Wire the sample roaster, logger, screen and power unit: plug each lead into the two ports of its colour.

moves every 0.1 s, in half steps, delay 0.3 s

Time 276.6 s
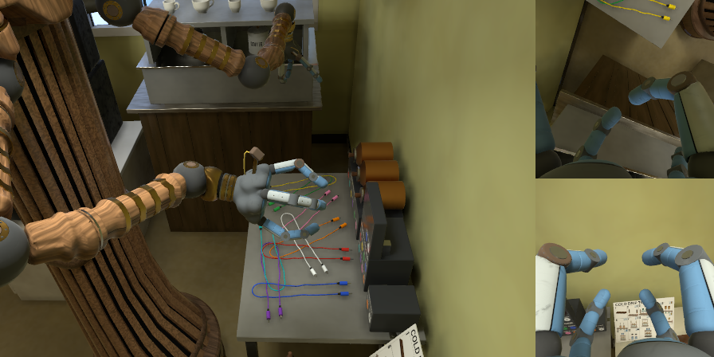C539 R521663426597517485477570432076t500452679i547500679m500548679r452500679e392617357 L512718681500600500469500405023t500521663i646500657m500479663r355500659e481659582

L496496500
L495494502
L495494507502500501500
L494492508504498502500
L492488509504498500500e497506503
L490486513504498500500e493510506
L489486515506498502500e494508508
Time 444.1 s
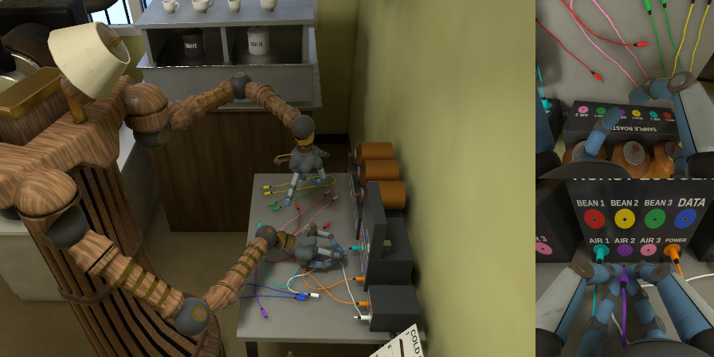C539 R553816519593536496471566431008t500482678i515500679m501510678r489501679e432780434 L529779583509599512419500558022t500521663i647500657m500479663r354500657e462711659

R505498498t500511494i479499487m499485491r520499488 L496498498
R515498496499498497500t500509495i481499488m499487492r518499489
R527496494498498495500i482499490m499488493r517499490
R535498495499498493500i484500491m499486491
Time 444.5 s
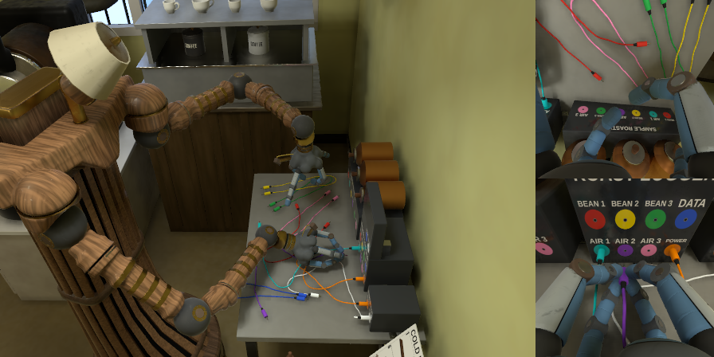C539 R553816520593536496471566431008t500482678i515500679m501510678r489501679e433780434 L529779583509599512419500558022t500521663i647500657m500479663r354500657e462711659

R532500496t500508496i485500492m499487492r516499491
R526504496500498496500
R517506496r515500491
R510508498t500508496i486500492
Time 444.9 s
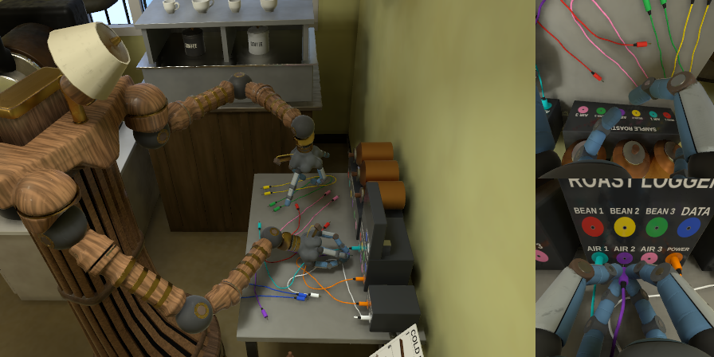C539 R559816519594533497474567430008t500482678i515500679m501510679r488501679e434779435 L529779583509599512419500558022t500521663i647500657m500479663r354500657e462711659

R507506499m499488493r515500492
R507506499
R505504498
R503502497
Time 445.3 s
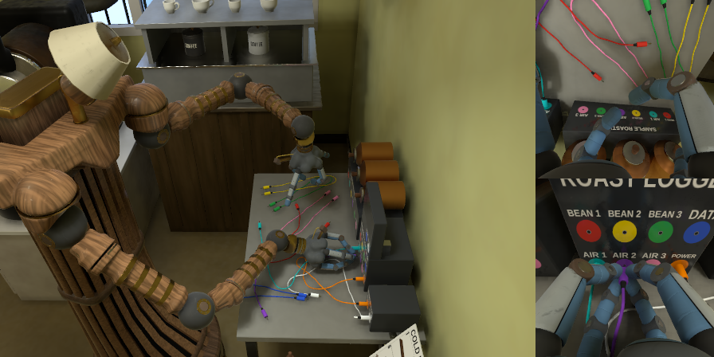C539 R564818518595531497476567430009t500482678i515500679m501510679r488501679e436778437 L529779583509599512419500558022t500521663i647500657m500479663r354500657e462711659

R506504496
R508504497
R504504500
R507504499
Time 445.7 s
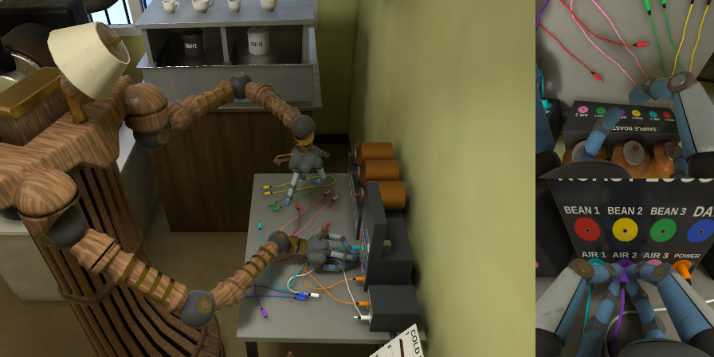C539 R565819519595531498476567430009t500482678i515500679m500510679r488501680e436778438 L529779583509599512419500558022t500521663i647500657m500479663r354500657e462711659

hold
hold
hold
hold
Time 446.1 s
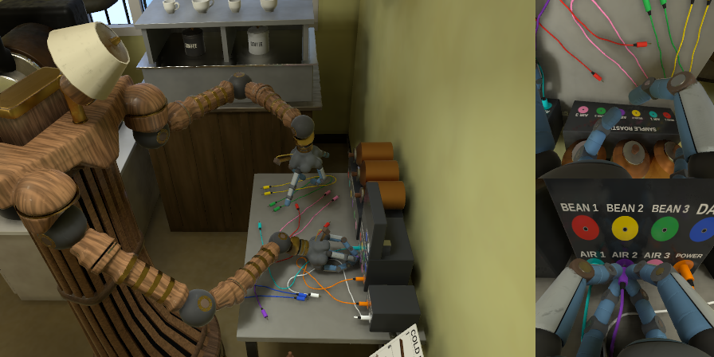C539 R567820519595531497476567430008t500482678i515500679m500510679r488501680e436777439 L529779583509599512419500558022t500521663i647500657m500479663r354500657e462711659

R502502496t500511494i481500489m500483489r520499487
R504504495t500523485i465500475m500466474r537499472
R506504496t500535474i450500455m500452454r551499451
R508502497t500537471i448499450m500450449r553499446
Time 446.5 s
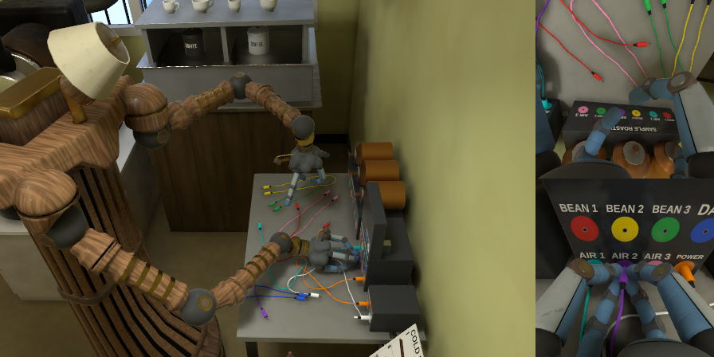C539 R567820518595531497476567430009t500482678i515500679m500510679r488501680e437777440 L529779583509599512419500558022t500521663i647500657m500479663r354500657e462711659

R513504495i448499450
R518504495
R522504494
R525504493
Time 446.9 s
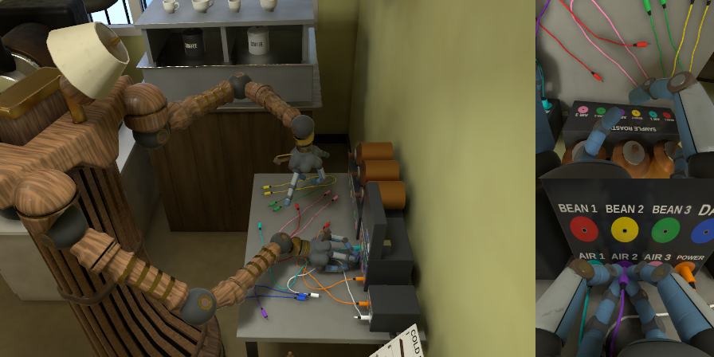C539 R568820518595531498477567430006t500483677i514502678m500509678r490501679e437777440 L529779583509599512419500558022t500521663i647500657m500479663r354500657e462711659

R527504492
hold
R523504492
R520502493
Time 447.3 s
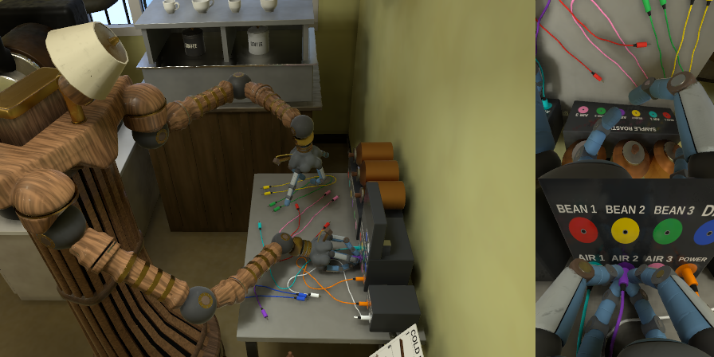C539 R569821518595531498477567430005t500484676i511506677m499510678r490502678e438776441 L529779583509599512419500558022t500521663i647500657m500479663r354500657e462711658

R510502491
R500500491t500533474i453491454
R496500494
R493500495
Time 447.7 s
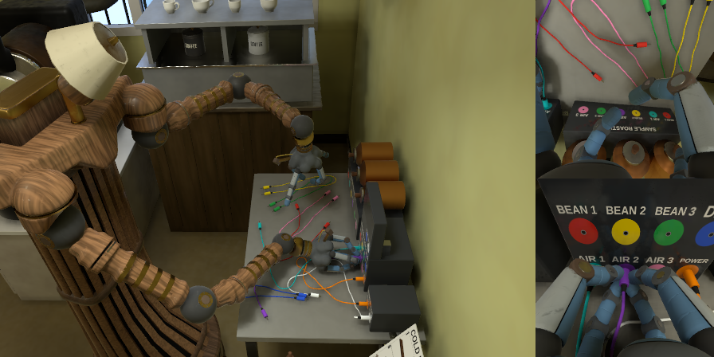C539 R570821519595530498477567429005t500485676i509509676m498510678r490502678e438776441 L529779583509599512419500558022t500521663i647500657m500479663r354500657e462712658

hold
Rt500534473
Rm503450449
hold
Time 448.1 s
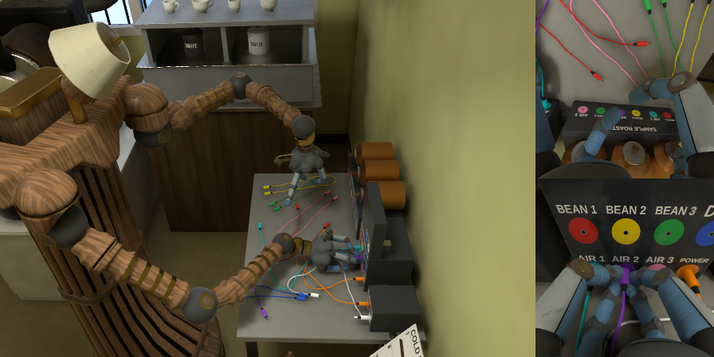C539 R569821519595531498477567429005t500485676i510509676m497510678r490500678e438777440 L530779583509599512419500558022t500521663i647500657m500479663r354500657e462711659

Rt500534474i454492454m503451450r551501448 L498498499
R498500495t500520484i468492471m503467469r535501467 L503502508
R501500494t500491498i505492495m503505494r496501493 L511508520498498499500
Rt500471503i534492503m503535501r466501500 L527518538494498498500
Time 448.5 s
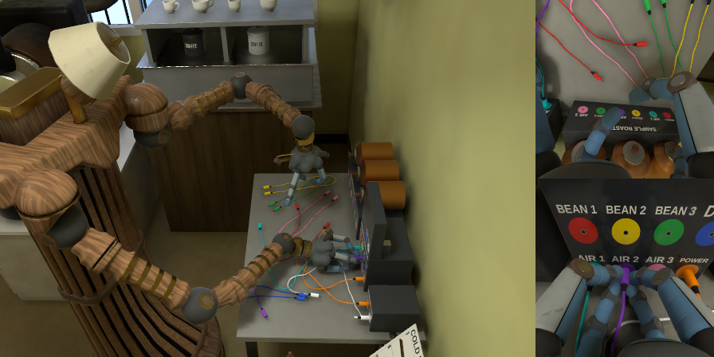C539 R569821519595531498477567429005t500485676i509509676m497509678r490499678e437777440 L529779583509599512419500558022t500521663i647500657m500479663r354500657e462711659

Rt500468504i537493504m503538503r463502502 L539526556493496497500
Rt500466506i533496505m501540506r466502505 L545532567491494496500e472530520
Rt500470505i524497504m499530503r474504503 L550536570489494495500e472530519
R502512496t500474505i520496504m497525502r479505502 L555538574487494494500e471536518
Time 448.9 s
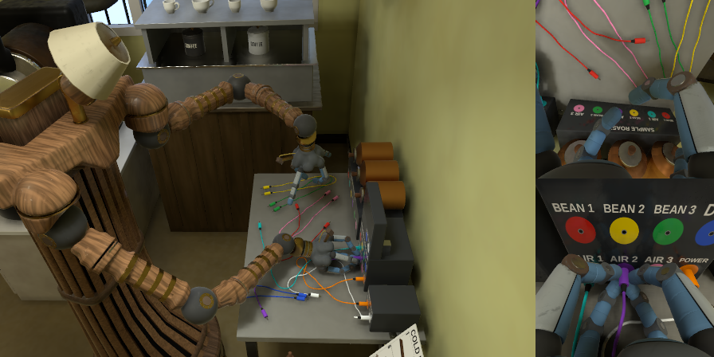C539 R570821518595531498477567429016t500478673i517504674m499514673r484498674e438776441 L533781587509599510418502558022t500521663i647500657m500479663r354500657e460714660

R500514496t500477505i518496504m495522501r481506501 L555540574488492493500e475540513
R491512496t500485504i510497503m494510501r492506501 L555538574488492493500e476538511
R480512496t500501502i494498500m494493499r507505499 L554538571488492493500e482538505
R464508498t500513498i481500495m494482495r518505495 L552540571488492493500e488532502
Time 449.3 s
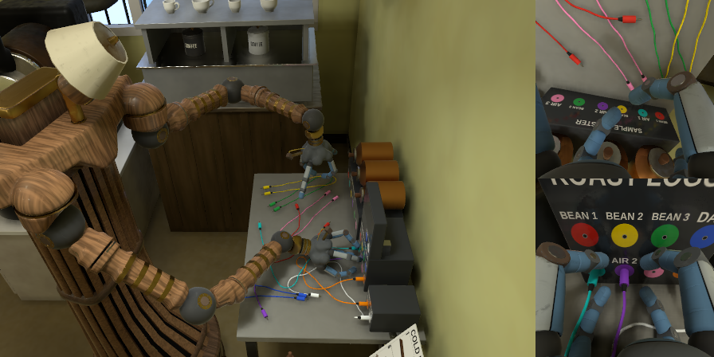C539 R568819518595532498476567430070t500454675i542502676m505544677r458496678e437776440 L543789602511599502416508554022t500521663i647500657m500479663r354500657e453720665

R447496501t500519495i476501492m494479493r521505493 L546544566490494493500
R431472503501496498500t500514496i483500494m496485495r515503494 L535550554494496493500
R420450504502490494500t500493503i515500505m498520507r481501506 L525556539498498495500
R411448505503480493500m500522508 L511544520500498496500
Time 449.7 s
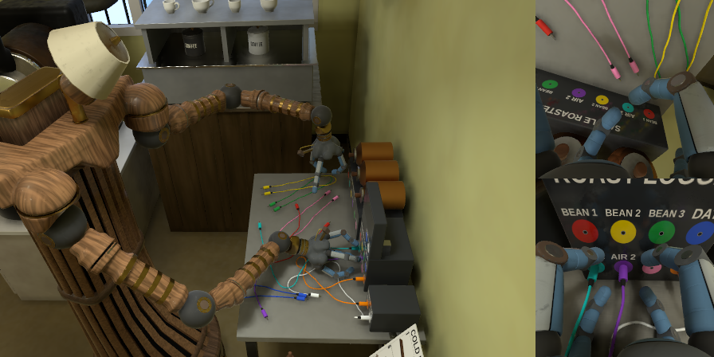C539 R565819518595532498476567430066t500452678i541500677m504538676r464497676e436778437 L556799619515599493413517547022t500521663i647500657m500479663r354500657e450728666

R406458510504470491500t500490504i519500506r479500506 L502530505
R400474514506460487500 L498514499
R396488518506456485500m500502500
R395494520506452485500 L499498497
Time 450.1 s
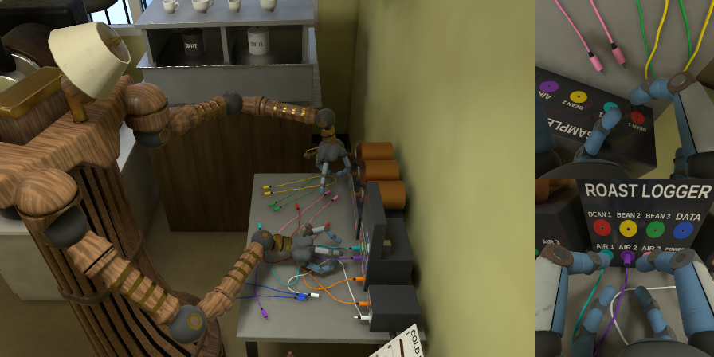C539 R549811519595530506483568429066t500455678i540500677m500541678r460500677e428781425 L562810628518598490413520545022t500521663i646500657m500479663r354500657e449735664

R395496520508450486500
R395498520508450486500e428506434
R395496522506454487500e424516450
R397496521505460489500
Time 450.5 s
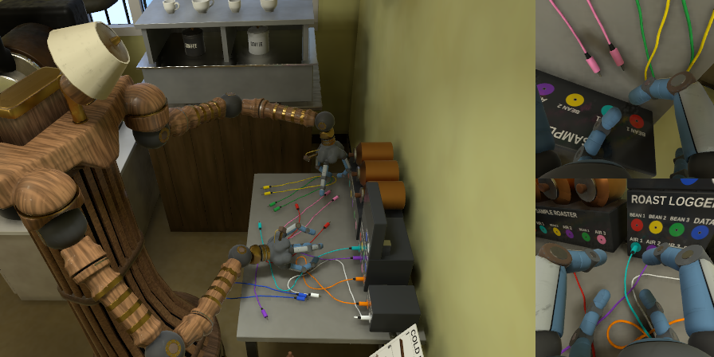C539 R527807524591519536513571431076t500452679i547500679m500548679r452500679e415782406 L562812628519598491413521545022t500521663i646500657m500479663r354500657e449737664

R407496519506466492500
R430496516505476493500
R454496511502486496500
R476496505
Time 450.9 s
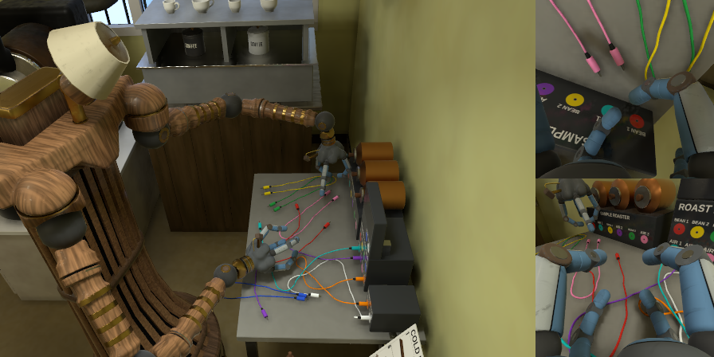C539 R505806529576509564540571443076t500452679i548500679m500548679r452500679e399785394 L563812628519598491413521545022t500521663i646500657m500479663r354500657e449737664

hold
hold
hold
hold
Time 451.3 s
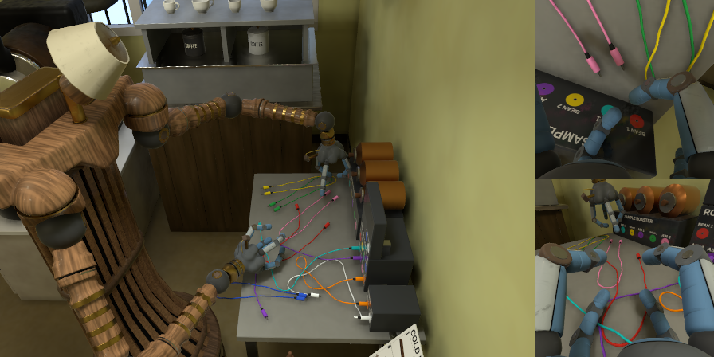C539 R494805532569506573548571449076t500452679i548500679m500548679r452500679e392787392 L563812628519598491413521545022t500521663i646500657m500479663r354500657e449737664

hold
L497496497
R497498497
hold
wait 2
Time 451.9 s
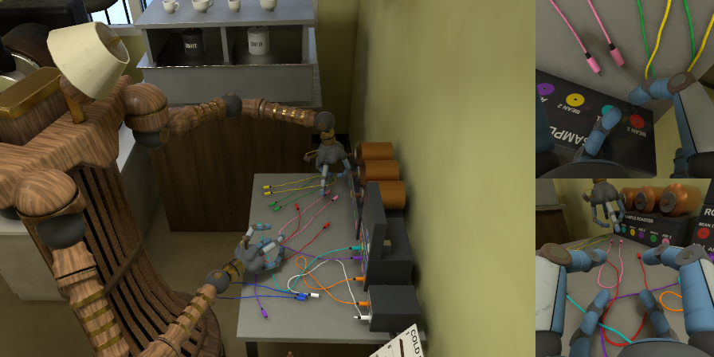C539 R494805532568506573548571449076t500452679i548500679m500548679r452500679e392787392 L563812628519598491413521545022t500521663i646500657m500479663r354500657e449737664

L492504494500502500500
L485512489500504500500e498506499
L477526482500508500500e494514499
L473538477500510500500e494520498
R498500499 L478546480500510500500
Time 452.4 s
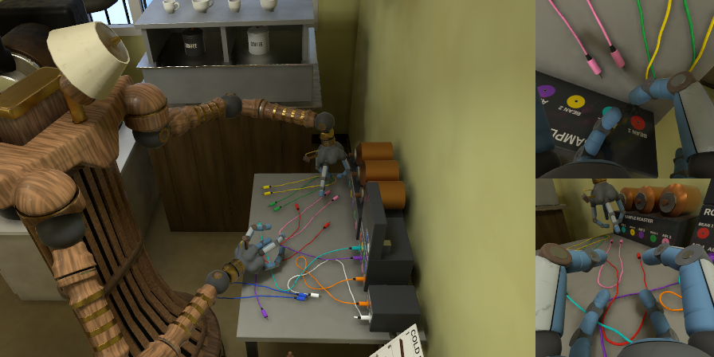C539 R494805532568506573548571449076t500452679i548500679m500548679r452500679e392787392 L562813627518598490413521546022t500521663i646500657m500479663r354500657e449737664

L486544487500506500500
L492534494
L494524498
L494518498
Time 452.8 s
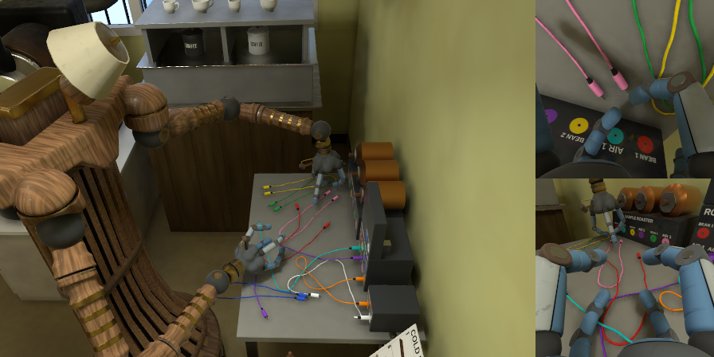C539 R494805532568506573548571449076t500452679i548500679m500548679r452500679e392787392 L557822623518598489417521551022t500521663i646500657m500479663r354500657e447741664

L496514498
L498508499
L498504499
hold
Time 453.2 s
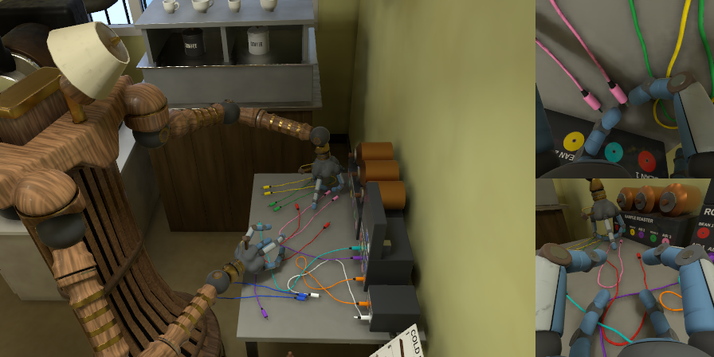C539 R494805532568506573548571449076t500452679i548500679m500548679r452500679e392787392 L557828622518598489417521552022t500521663i646500657m500479663r354500657e446745663

R498498499
hold
hold
Lt500496500m500505500
L501500498
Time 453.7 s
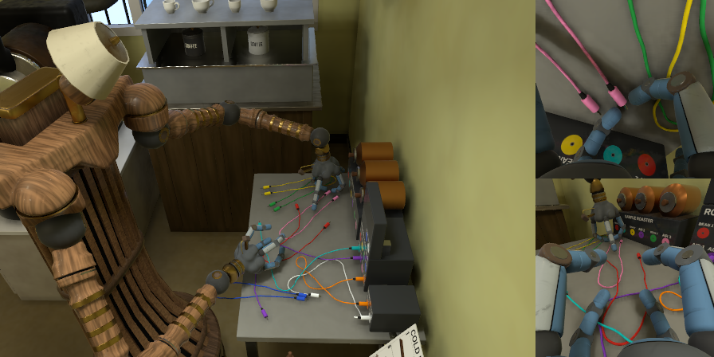C539 R494805532568506573548571449076t500452679i548500679m500548679r452500679e392787392 L557829622517598489417520551022t500521662i646500657m500479663r354500657e446746663

Lt500495500m500505500
Lt500495501m500505500
Lm500505500
Lt500495500m500505500
Lt500495500m500505500
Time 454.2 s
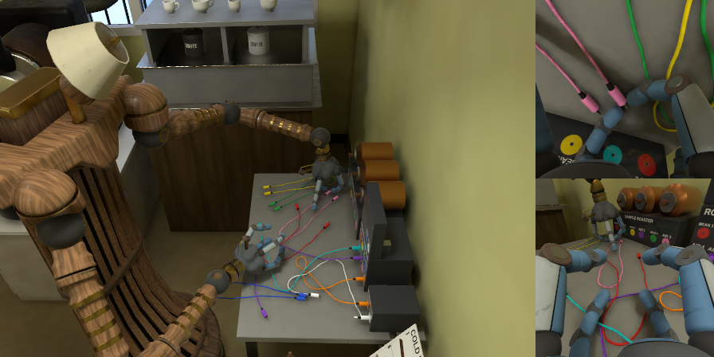C539 R494805532568506573548571449076t500452679i548500679m500548679r452500679e392787392 L557829623517598490417520551014t500517662i646500657m500483663r354500657e446746662

Lt500495497i499500501m500507495r501500501
Lt500486488i494500506m500522481r504500504
Lt500477478i493500506m500533466r507500506
L499494497t500478479i492500506m500531468r508500506
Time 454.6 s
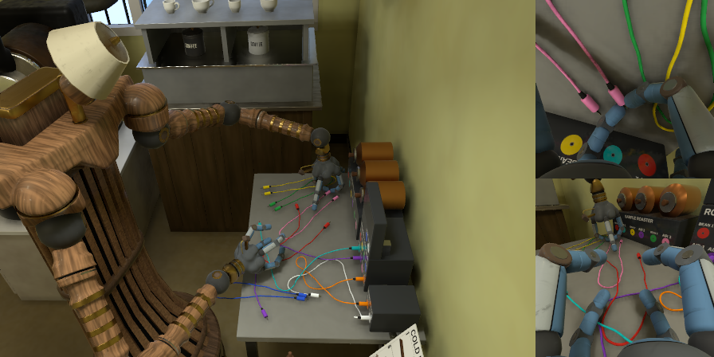C539 R494805532568506573548571449076t500452679i548500679m500548679r452500679e392787392 L557829623517598489417520552005t500512664i646500657m500488664r354500657e446746663

L498488499t500481483i492500506m500527474r508500506
L496480498t500484486i492500506m500523479r508500506
L496472498t500488489i492500505m500518484r508500505e505482504
L495460496t500490491i492500505m500515487r508500505
